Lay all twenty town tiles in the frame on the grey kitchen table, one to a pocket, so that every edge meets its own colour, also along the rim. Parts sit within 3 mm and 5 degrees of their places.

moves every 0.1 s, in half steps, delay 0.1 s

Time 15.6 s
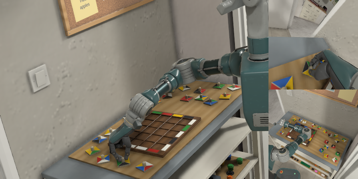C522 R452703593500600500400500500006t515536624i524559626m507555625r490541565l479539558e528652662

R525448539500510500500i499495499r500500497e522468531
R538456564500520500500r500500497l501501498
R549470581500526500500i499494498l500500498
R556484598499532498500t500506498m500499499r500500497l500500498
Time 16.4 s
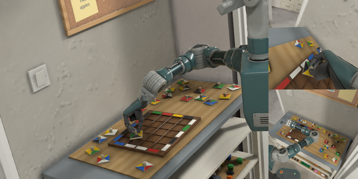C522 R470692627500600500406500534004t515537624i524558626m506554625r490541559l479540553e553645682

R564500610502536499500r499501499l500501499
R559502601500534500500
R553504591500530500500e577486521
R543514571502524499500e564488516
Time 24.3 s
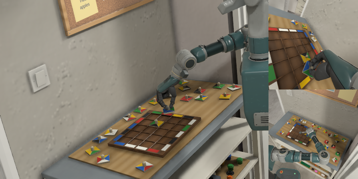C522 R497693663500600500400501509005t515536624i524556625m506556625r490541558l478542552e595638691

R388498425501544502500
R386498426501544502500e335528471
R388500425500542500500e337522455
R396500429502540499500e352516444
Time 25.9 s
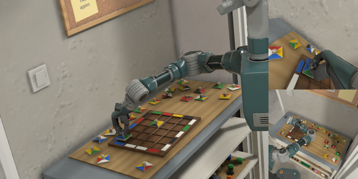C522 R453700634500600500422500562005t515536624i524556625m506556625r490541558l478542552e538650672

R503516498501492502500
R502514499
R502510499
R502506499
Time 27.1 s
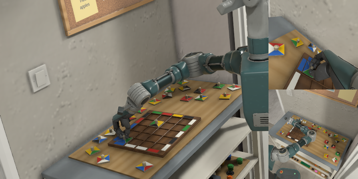C522 R453704634499600500419499559007t515535624i524557625m506557625r490541558l478542552e539651672

R493466511500514500500t500497500i500503500m500503500
R471460543500532500500t500491500i500509500m500509500r500500502l500500501e477478487
R446468580500550500500t500493500i500509500m500509500r500499504l501497503e466482476
R432484604500558500500l501497504e457488465
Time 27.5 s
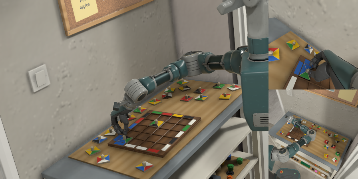C522 R450699638500600500427500568016t515531624i524561625m506561625r490541558l478542552e537649671

R435500602500554500500l500499502e454498457
R456508573500538500500r500500502l500500502e464502464
R477512538501518502500r500500502e481504479
R493508513501506502500r500500502l501499503
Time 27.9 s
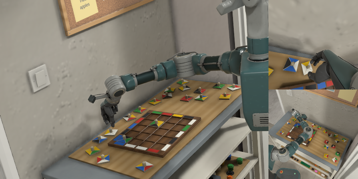C522 R437698657501600499455501589027t515526624i524568625m506568625r490540562l478539556e529648664

Rr500500502l501500502
Rr500500502
Rr500500502l500500501
Rl500500501
Rl500500501
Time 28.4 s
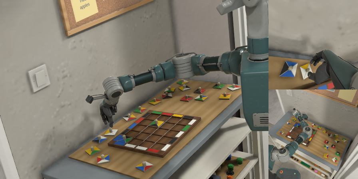C522 R436699659500600500458500591028t515526624i524568625m506568625r490540566l479539559e528648663

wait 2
R502514496t500505500i500495500m500496500
R502526493
R502530493i500495500m500496500
R500522497501500502500t500504500i500495500m500496500
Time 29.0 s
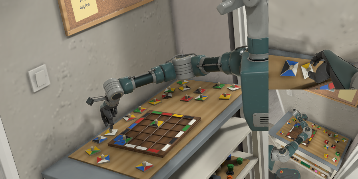C522 R436702658500600500458501591021t515529624i524565625m506565625r490540566l479539559e528649662

R502514499t500504500i500495500m500496500
R502506499t500504500i500495500m500496500
Rt500504500i500495500m500495500
Rt500504500i500495500m500496500
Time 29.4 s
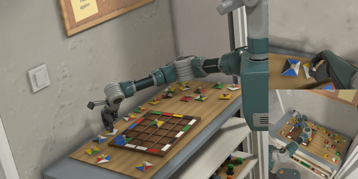C522 R436706658500600500458500591010t515534624i524558625m506560625r490540566l479539559e528651662

Rt500504500i500495500m500495500
Rt500501500i500498500m501500500
R503496498t501505498i499498499m500498499r500500499l500500499
R502480496t501508497i499498498m500497498r500500497l501500497
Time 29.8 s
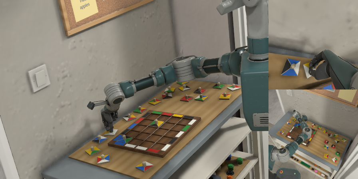C522 R436706658500600500458500591007t515535625i524555626m506558626r490540566l479539559e528651662

R503462495500498500500
R510450487500486500500t500508498i499495499m500495498r500500497
R521452478500468500500i499495499r500500497l500500498
R531458468500446500500l500500498e544482547
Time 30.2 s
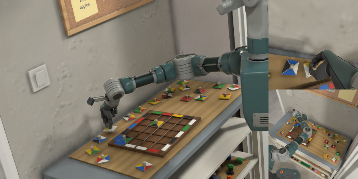C522 R437698657500600500452500588005t515536624i524555626m506558625r490540562l479539556e531648666

R538470460500426500500r500500497l500500498e563480557
R545484454500408500500
R549494449500398500500r500501498l500501498
R551498445500394500500
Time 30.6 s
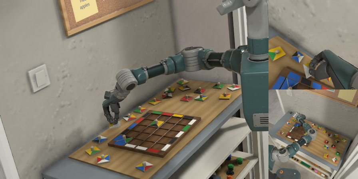C522 R445693649500600500413500549005t515536624i524555626m506557625r490540560l479539554e545645677

R551500445498394501500
R549498446498394501500r499501499l500501499
R549498446498394501500e530496515
R549500446499394498500
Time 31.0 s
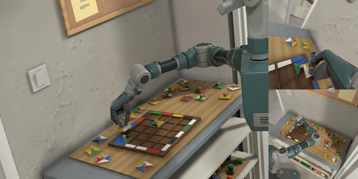C522 R456693639500600501403500475005t515536624i524555626m506557625r490541558l478540553e554645683

R548500447499394498500
R546500446497394500500
R548500445497394500500
R546502449498402501500
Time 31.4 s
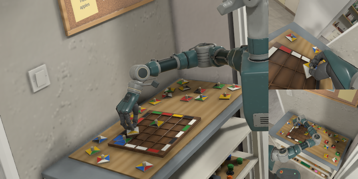C522 R465693630500600501438501421005t515536624i524555626m506557625r490542558l478541552e553647682

R541506455500412500500e457508475
R533516464499430498500
R523524472499448498500
R516530482499468498500
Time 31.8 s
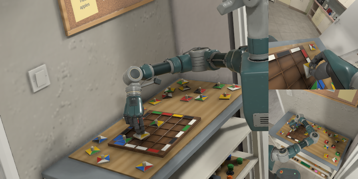C522 R474695620500600500501500400005t515536624i524555626m506557625r490542558l478541552e545650677

R510526490502484499500
R506518495
R500506497500500500500
hold
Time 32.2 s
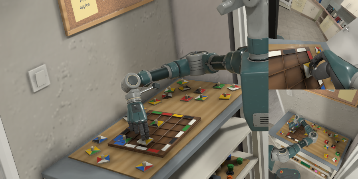C522 R475700619500600500512500401005t515536624i524555626m506557625r490542558l478541552e543652675

hold
hold
R505506496500494500500
R508512494500488500500
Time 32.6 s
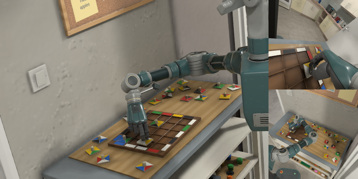C522 R475701619500600500513500401005t515536624i524555626m506557625r490542558l478541552e543653675

R506516495500490500500
R505514496
R503512498
hold
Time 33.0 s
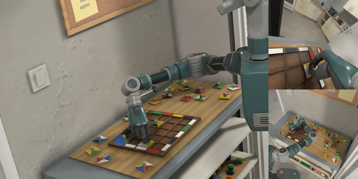C522 R476704618500600499517499402005t515536624i524555626m506557625r490542558l478541552e543654674

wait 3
R502502499t500504499i500498499m500498499
Rt500499500i500499500m500499500
Ri500501500m500501500
R500498497t500498500i500502500m500502500
R500484497503502500500t500498500i500503500m500503500
R496466495501508502500t500497500i500503500m500503500
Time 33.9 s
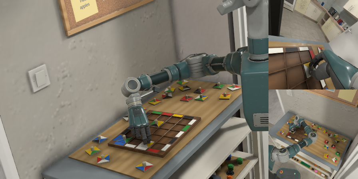C522 R476704618500600499517499401009t515534625i524556626m506559625r490542558l478541552e543654674

R480458490500522500500t500493500i499510500m500508500r500500502l500499502
R459462484500536500500t500493500i499511500m500508500l500499504
R430474476500554500500r500499506l500499503e477486487
R408486470500568500500i500504500e468488479
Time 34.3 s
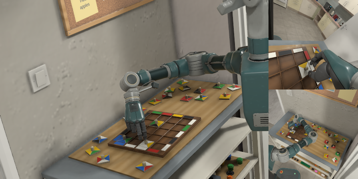C522 R470696616500600500498500400025t515527625i523566626m506567625r490542560l478540555e540651674

R393496464500576500500r500499505l501500502e458488469
R386498462500580500500r500500502e452488461
R392500463501578502500r500500502e448486457
R403502467500570503500l500500502e454486457
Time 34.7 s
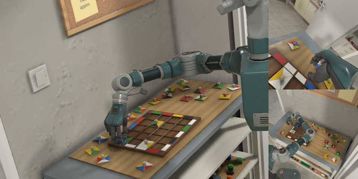C522 R451696610501600500453501412028t515526625i524568626m506568625r490540565l478540557e533649668

R423508474500554503500
R444514480501540502500
R467516487501526502500l501500501
R484514492
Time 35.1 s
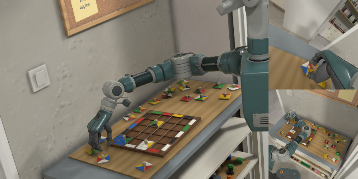C522 R434697604501600499422500438028t515526625i524568626m506568625r490540566l478540559e525647660

R495510497501504502500
hold
hold
hold
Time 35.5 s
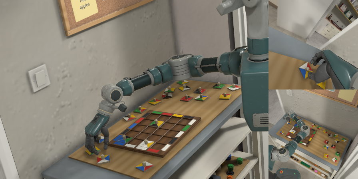C522 R431699604500600500418500442028t515526625i524568626m506568625r490540566l479539559e523647658

hold
R503514498t500506500i500494500m500495500
R505526496
R506532495t500506500i500494500m500495500
R503524495t500505500i500494500m500495500
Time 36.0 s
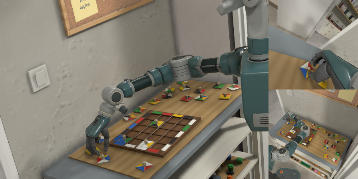C522 R432702604500600500418500442020t515529625i524564626m506565626r490540566l479539559e524649658

R502516496t500505500i500494500m500495500
Rt500505500i500494500m500494500
Rt500505500i500494500m500494500
Rt500501500i500497500m500494500
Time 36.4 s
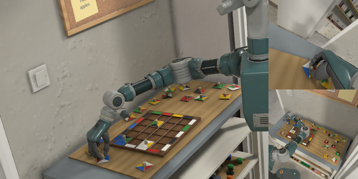C522 R432706603500600500418500442008t515535625i524557626m506559626r490540566l479539559e524651657

Rt501505499i499497499m500498499
Rt501510497i499497498m500498498r500500497l500500498
R502498499
R504482499t501511497i499495499m500495498r500500497l500500497
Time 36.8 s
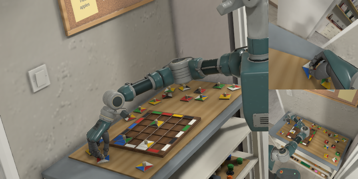C522 R432706603500600500418500442006t515536625i524556626m507558626r490540565l479540558e524651657

R509462498i499494499r500500497
R524448499500492500500t501509497r500500497l501501498
R542448502500484500500
R568458505500472500500r500500497l500501498e536484543
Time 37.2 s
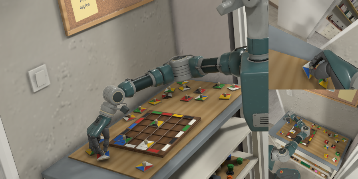C522 R434700604500600500419500441005t515537625i524556626m507558626r490540562l479540556e525648660

R587470508500462500500e547490550
R604482510500454500500e556502552
R614494510499448498500i499495498r500501498l500501498e562510550
R620500510499446498500
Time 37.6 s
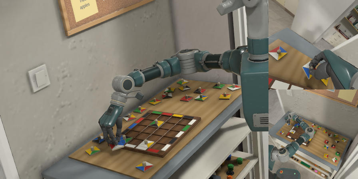C522 R450693606499600500436500423005t515536625i524555626m507557626r490540559l478541554e534646670

R619502509499446498500
R609502509500448500500
R597506508500454497500
R578516505500464497500
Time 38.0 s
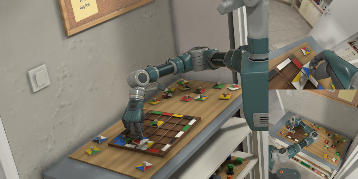C522 R476693609499600500473500404005t515536625i524555626m507557626r490541558l478542552e549648680

R558526503500474497500e528508513
R537530502500484500500e515504506
R518528501500492500500e510508503
R509518498
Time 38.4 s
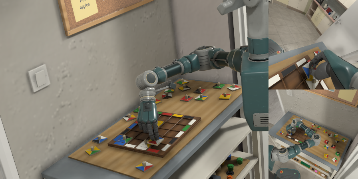C522 R486698610499600500489500401005t515536625i524555626m507557626r490541558l478542552e553649682

hold
R500500497
hold
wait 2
R502506496500498500500
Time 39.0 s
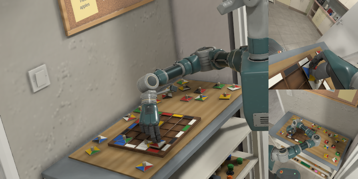C522 R487700611500600500490500400005t515536625i524555626m507557626r490541558l478542552e554650682

R502512496
R500516497502498499500
R500514497
R500512497
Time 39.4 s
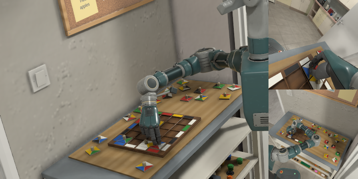C522 R487703610500600500491500400005t515536625i524555626m507557626r490541558l478542552e553651681

hold
Rm499494497r500501500
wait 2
R502504499t501504499i499497499m500497499
Rt500499500i500499500m501500500r500499500
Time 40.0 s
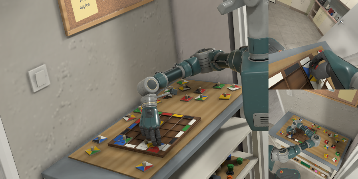C522 R487704610500600500491500400004t515537625i525555626m506557625r490542558l478542552e553652681

Ri500501500m501501500
R500498497t500499500i500502500m500502500
R499484493t500498500i500503500m500503500
R494466482t500498500i500503500m500503500
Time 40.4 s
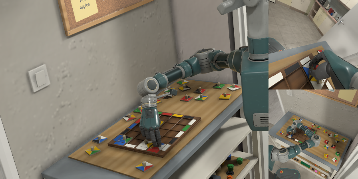C522 R487704610500600500491500400008t515534625i525557626m507558626r490541558l478542552e553652681

R473460443t500493500i499509500m500508500r500500502l500499501
R452468400t500492500i499510500m500509500r500499504l501497503e417494453
R439486373i499508499l501498504e399498432
R439500377l500499502e405504424
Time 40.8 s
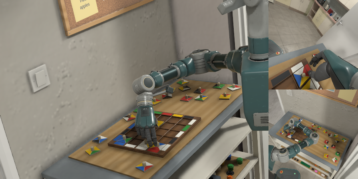C522 R482698600500600500491500400021t515529625i524565626m507566626r490541559l478540553e544651676

R458510411m499500500r500500502l500500502e436508441
R479514453r500500502l500500502
R495510484r500500502
Rr500500502l500500502
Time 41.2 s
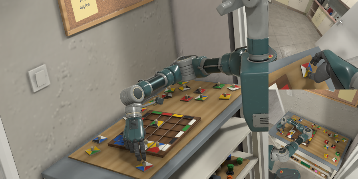C522 R473699581501600501492501400028t515525625i524568625m506568626r490540563l478539557e529651664

R502502499498500501500r500500502
Rr500500502l500500502
hold
Rl501500501
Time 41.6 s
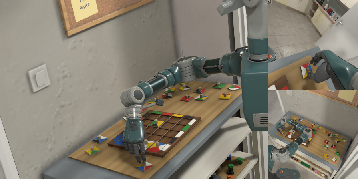C522 R472700581500600500491500400028t515525625i524568625m506568626r490540565l478539559e529652663

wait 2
R503512498t500507499i500496500m500494499
R503524498
R503530498i500496500m500495500
R502524496t500504500i500495500m500496500
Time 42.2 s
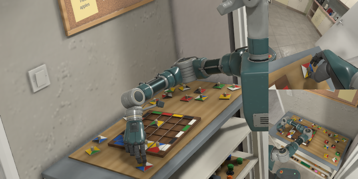C522 R473703581500600500491500400018t515531624i524565625m506563625r490540566l479539560e530654663

R502516496m500496500
Rt500503500i500495500m500495500
Rt500504500i500495500m500496500
Rt500504500i500495500m500496500
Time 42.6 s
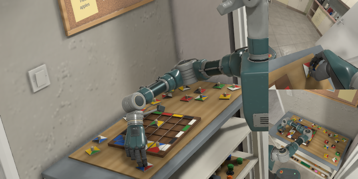C522 R473706580500600500491500400010t515534624i524560625m506558625r490540566l479539560e530655663

R502500499t500502500i500495500m500495500
Rt500501500i500499500m501500500
Rt500506498i499497499m500499499r500500499l500500499
Rt501509497i499497498m500499498r500500497l500500497
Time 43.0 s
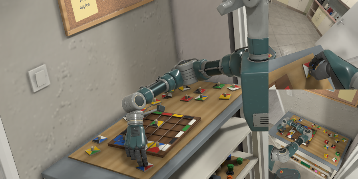C522 R473706581500600500491500400007t515534625i524557626m506555626r490540566l479539560e530655663

R502490499
R500470500i499495499m500496499r500500497
R500454513500506500500r500500497l501501498
R500448533500514500500l501501498
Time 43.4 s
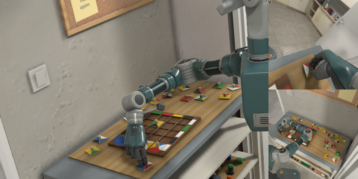C522 R472702581500600500491500400005t515537624i524558626m506556625r490540562l479539557e530653664

R500454561500528500500i499494498r500500497l500501498e536466543
R498462585500542500500e556470555
R497476606502554499500i499495498r500501498l500500498e574478562
R497490619502562499500e581484558
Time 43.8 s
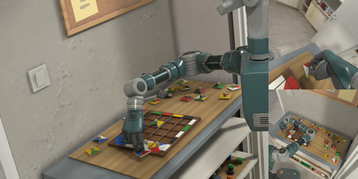C522 R472694596500600500468500405005t515536624i524557626m506555625r491540559l479540554e541648675

R495496626500566500500e585484553
R496500628500568500500r499501499l500501499e584484546
R496500631500568500500
R496500631502568499500
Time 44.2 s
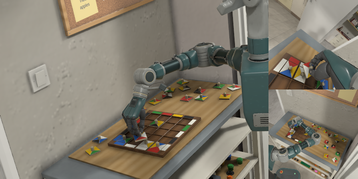C522 R470693622500600499428500430005t515536624i524557626m506555625r490541558l479541553e559644685

R495500623502566499500
R496502612503560500500
R497510594503550500500
R498520572500538500500
